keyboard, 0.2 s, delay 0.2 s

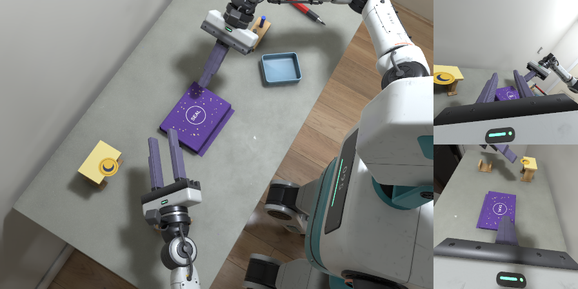R 64 1066 546, -38 71 -59, -84 1 55, 0. L -32 1002 365, -16 6 98, 76 -62 17, 45. Base. Camera 1940, 8 94 33, 100 -9 0

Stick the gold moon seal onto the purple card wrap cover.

L> a9 s14 i4 q8 l9 x11
